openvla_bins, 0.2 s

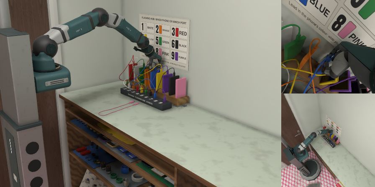R 94 -150 2228, 0 91 41, 80 -24 55, 6, tips 18 31 107, 18 61 108, 6 43 73. Base. Camera 732, -1 -95 -32

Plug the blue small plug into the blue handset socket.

128 114 119 126 129 126 19 128 129 128 128 129 128 128 128 128 128 128 128
